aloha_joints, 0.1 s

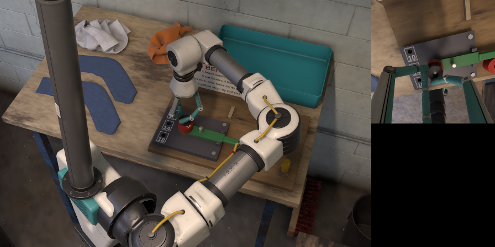R joints 106 4 -95 88 -79 87 6, 446 156 95, -1 -1 -100, -24 -97 1, 28, tips 0 -18 196, -20 11 184, -8 -19 188. Torso joints 273. Camera -170 -567 1330, 39 46 -80, 75 -66 -1
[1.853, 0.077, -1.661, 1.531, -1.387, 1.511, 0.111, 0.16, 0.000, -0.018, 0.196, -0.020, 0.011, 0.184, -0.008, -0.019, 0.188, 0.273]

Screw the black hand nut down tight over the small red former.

[1.856, 0.085, -1.659, 1.535, -1.383, 1.516, 0.113, 0.18, 0.000, -0.023, 0.197, 0.016, 0.013, 0.197, -0.023, 0.014, 0.198, 0.273]
